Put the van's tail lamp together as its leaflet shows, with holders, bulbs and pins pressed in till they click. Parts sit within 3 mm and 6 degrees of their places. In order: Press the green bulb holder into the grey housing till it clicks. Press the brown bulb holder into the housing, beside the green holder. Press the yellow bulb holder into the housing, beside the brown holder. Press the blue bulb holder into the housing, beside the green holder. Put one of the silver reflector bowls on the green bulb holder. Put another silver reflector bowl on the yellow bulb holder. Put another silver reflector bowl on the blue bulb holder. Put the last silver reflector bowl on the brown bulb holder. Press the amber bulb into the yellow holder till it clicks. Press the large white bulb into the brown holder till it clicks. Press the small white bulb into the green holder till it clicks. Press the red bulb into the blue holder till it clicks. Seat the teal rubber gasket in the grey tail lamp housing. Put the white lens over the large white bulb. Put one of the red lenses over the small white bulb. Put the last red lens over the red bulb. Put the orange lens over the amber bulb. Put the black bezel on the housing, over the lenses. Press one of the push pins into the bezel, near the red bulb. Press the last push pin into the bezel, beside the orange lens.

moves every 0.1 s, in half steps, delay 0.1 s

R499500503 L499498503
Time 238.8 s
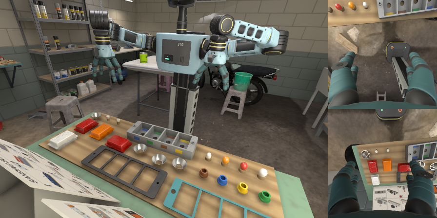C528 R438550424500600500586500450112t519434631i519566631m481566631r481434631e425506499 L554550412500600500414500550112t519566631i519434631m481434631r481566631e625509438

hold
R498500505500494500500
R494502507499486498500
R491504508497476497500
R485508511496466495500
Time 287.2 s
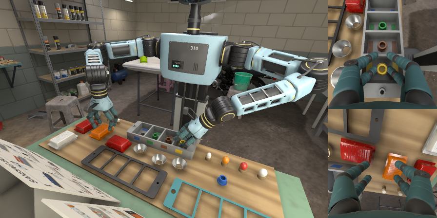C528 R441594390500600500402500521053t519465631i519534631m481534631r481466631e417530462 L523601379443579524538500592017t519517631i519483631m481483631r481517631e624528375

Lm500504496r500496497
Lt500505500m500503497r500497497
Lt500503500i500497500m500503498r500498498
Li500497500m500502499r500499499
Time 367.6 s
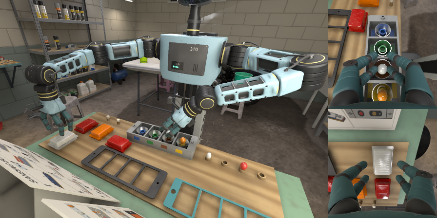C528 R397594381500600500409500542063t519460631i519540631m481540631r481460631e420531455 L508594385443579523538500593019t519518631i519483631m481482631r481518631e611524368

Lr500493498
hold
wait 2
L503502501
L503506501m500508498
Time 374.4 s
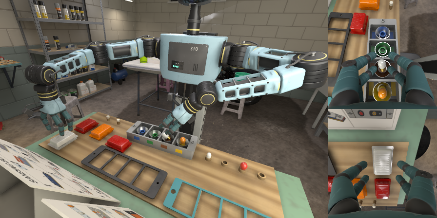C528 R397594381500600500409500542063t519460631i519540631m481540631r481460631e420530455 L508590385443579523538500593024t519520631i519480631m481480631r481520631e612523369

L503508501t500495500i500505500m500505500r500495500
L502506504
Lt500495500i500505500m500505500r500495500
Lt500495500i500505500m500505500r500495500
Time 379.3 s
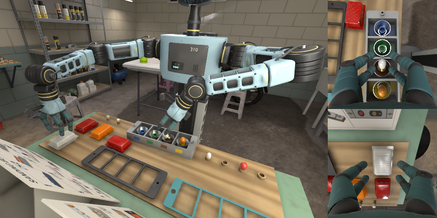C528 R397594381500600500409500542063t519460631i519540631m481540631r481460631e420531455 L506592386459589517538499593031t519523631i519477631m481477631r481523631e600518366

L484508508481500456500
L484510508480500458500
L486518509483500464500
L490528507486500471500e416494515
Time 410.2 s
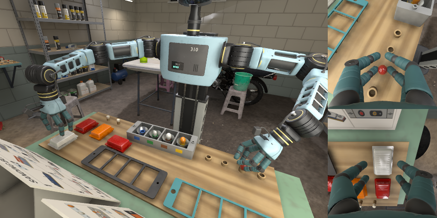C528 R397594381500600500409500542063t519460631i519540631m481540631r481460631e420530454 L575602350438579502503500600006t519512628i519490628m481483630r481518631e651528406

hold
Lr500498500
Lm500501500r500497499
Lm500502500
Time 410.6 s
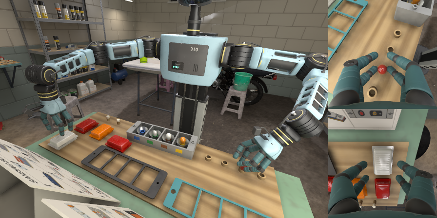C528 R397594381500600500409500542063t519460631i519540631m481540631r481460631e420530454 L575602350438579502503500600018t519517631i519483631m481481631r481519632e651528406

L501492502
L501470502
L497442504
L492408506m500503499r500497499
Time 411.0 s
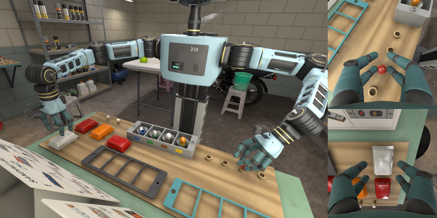C528 R397594381500600500409500542063t519460631i519540631m481540631r481460631e420530454 L575599350438579502503500600018t519517631i519483631m481481632r481518631e651528406

L476394514500502500500
L441414530500506500500m500504499
L407446546500510500500
L383476558500514500500m500504499
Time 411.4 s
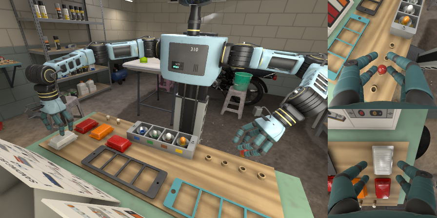C528 R397594382500600500409500542063t519460631i519540631m481540631r481460631e420530454 L569584353439579503504500600018t519517631i519483631m481481632r481518631e653528409

L374490562500514500500
L373496565501514502500
Re500500496 L372498565501514502500r500496499e445480413
L373500567501514502500m500505498e431476406
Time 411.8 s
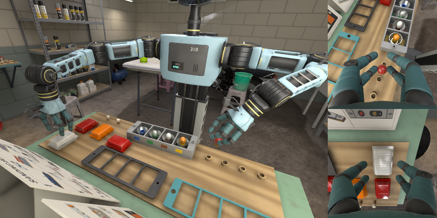C528 R397594381500600500409500542063t519460631i519540631m481540631r481460631e420530454 L551583361440579507511500599018t519517631i519483631m481482632r481518631e648526399

L373500565499514503500e416474403
L373500565499514503500e402474405
L372500565499514503500e390474408
L372500565501514502500e380476415
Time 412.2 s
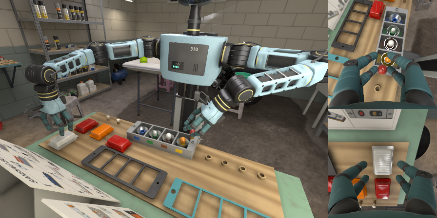C528 R397594381500600500409500542063t519460631i519540631m481540631r481460631e420530454 L527583373440579513520500598018t519517631i519483631m481482631r481518631e635522383

L372500565501512502500e367478426
L372500565501512502500r500495498e362482437
L372500565499512503500e355488451
L372500565499514503500e357494464
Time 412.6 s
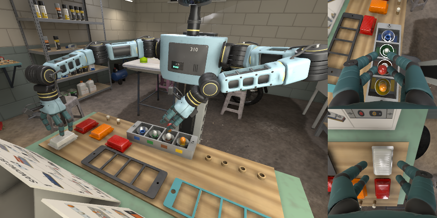C528 R397594381500600500409500542063t519460631i519540631m481540631r481460631e420530455 L508583382441579517527499596018t519517631i519483631m481482631r481518631e614518370

L377502563499514503500e359498478
L386502559499512503500
L402506551499510503500m500505499
L433514536
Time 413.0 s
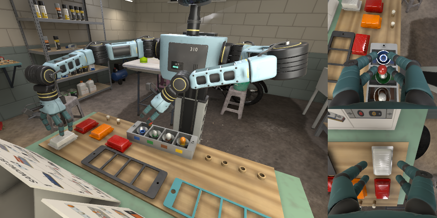C528 R397594381500600500409500542063t519460631i519540631m481540631r481460631e420530455 L485584394443579522535500594018t519517631i519483631m481482631r481518631e590517365

L463518520r500495499
L486514509
L497508504r500494499
hold
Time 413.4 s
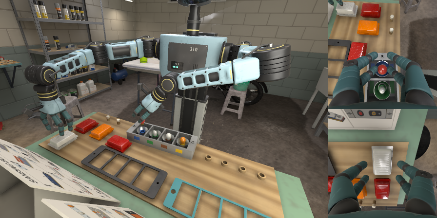C528 R397594381500600500409500542063t519460631i519540631m481540631r481460631e420530455 L478586397443579523537500593018t519517631i519483631m481482631r481518631e579519365

Lm500506498r500494498
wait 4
L504498500r500494498
L506498499
hold
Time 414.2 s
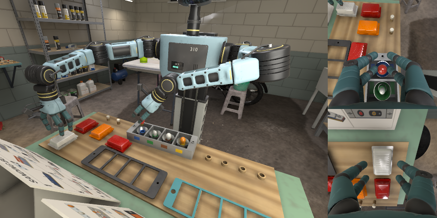C528 R397594381500600500409500542063t519460631i519540631m481540631r481460631e420530455 L477586397443579523537500593018t519517631i519483631m481482631r481518631e579519365

hold
hold
Lr500493498
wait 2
L504514503
L502530504
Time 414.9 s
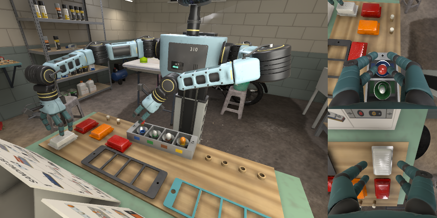C528 R397594381500600500409500542063t519460631i519540631m481540631r481460631e420530455 L478586397443579523537500593018t519517631i519483631m481482631r481518631e580519365

L502540504
L501540502
L503534501m500507498
L503526501500500500500
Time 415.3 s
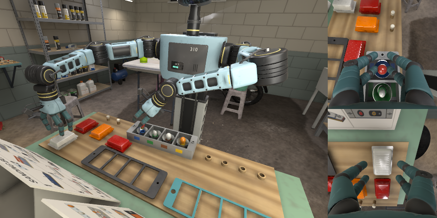C528 R397594381500600500409500542063t519460631i519540631m481540631r481460631e420530455 L478592397443579523537500593018t519517631i519483631m481482631r481518631e578522365

L504516503r500493497
hold
hold
hold
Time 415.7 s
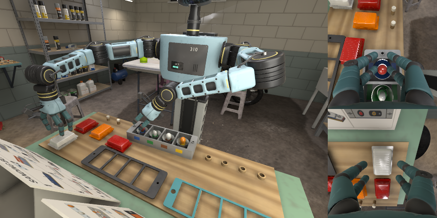C528 R397594381500600500409500542063t519460631i519540631m481540631r481460631e420530455 L478596397443579523537500593018t519517631i519483631m481482631r481518631e578524365

L503502501r500493498
L503506501
L503508501
Lt500505500i500495500m500502498r500498499
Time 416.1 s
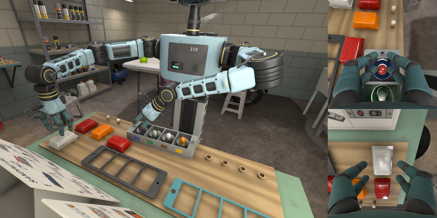C528 R397594381500600500409500542063t519460631i519540631m481540631r481460631e420530455 L478596397443579523537500593018t519517631i519483631m481482631r481518631e578524365

Lm500501498
Lm500500498r500499499
Lr500500499
Lm500500499
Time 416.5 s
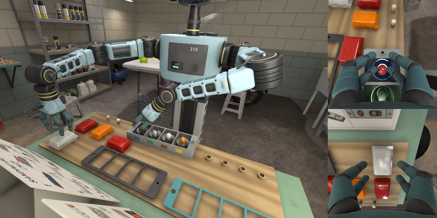C528 R397594381500600500409500542063t519460631i519540631m481540631r481460631e420530455 L478597397443579523537500593027t519522631i519479631m481481630r481518631e577524365

Lm500499500r500501500
Lr500501500
Lm500498501r500502500
Lm500498501r500503501
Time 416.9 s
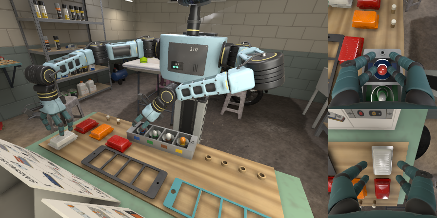C528 R397594381500600500409500542063t519460631i519540631m481540631r481460631e420530455 L478597397443579523537500593028t519522631i519478631m481480630r481519630e577524365

Lm500498501
hold
L503494501
L503484501
L503476501
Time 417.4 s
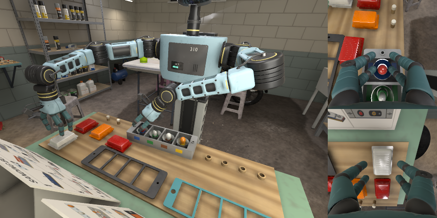C528 R397594381500600500409500542063t519460631i519540631m481540631r481460631e420530455 L478597397443579523537500593028t519522631i519478631m481478631r481522631e577524365

L504474503
L504478503t500494500i500505500m500504500r500495500
L504484500
L504490500t500494500i500505500m500504500r500495500
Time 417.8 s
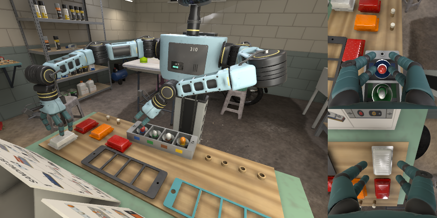C528 R397594381500600500409500542063t519460631i519540631m481540631r481460631e420530455 L478593397443579523537500593023t519519631i519480631m481480631r481520631e578522365

Lt500494500i500505500m500504500r500495500
L503496501t500494500i500505500m500504500r500495500
Lt500495500i500505500m500504500r500495500
Li500505500m500504500r500495500
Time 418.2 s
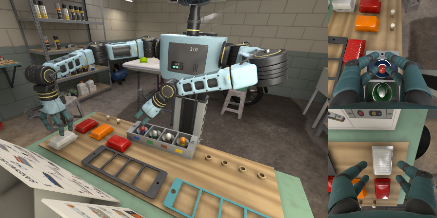C528 R397594381500600500409500542063t519460631i519540631m481540631r481460631e420530455 L478592397443579523537500593010t519512631i519486631m481485631r481514631e579522365

Lm500504501
L504502503t500499499i500502499m500501500r500499499
Lt500500499i500501500m500503500r500499500
L504506503t500501500m500502500
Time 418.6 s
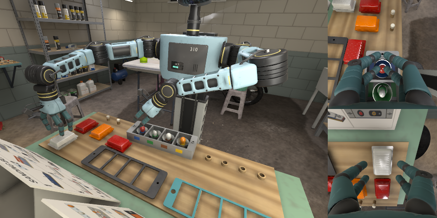C528 R397594381500600500409500542063t519460631i519540631m481540631r481460631e420530455 L478592397443579523537500593004t519510631i519490631m481488631r481511631e579522365

L503510501t500500501
L503512501
L503514501
L503516501
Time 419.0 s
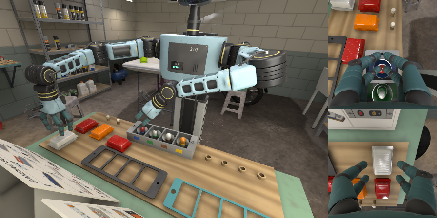C528 R397594381500600500409500542063t519460631i519540631m481540631r481460631e420530455 L478594397443579523537500593004t519510631i519490631m481490631r481510631e578523365

L503516501
L503518501
hold
hold
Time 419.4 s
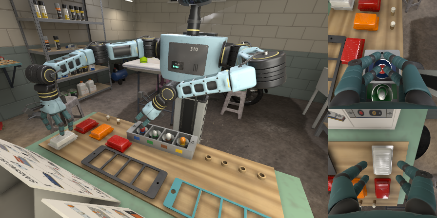C528 R397594382500600500409500542063t519460631i519540631m481540631r481460631e420530455 L478595397443579523537501593004t519510632i519490631m481490631r481510631e578524365

hold
L503506501
L503496501t500506500i500494500m500494501r500506501e498492501
L503484501t500508500i500492500m500491501r500509501
L507470497502498499500m500490501r500510501
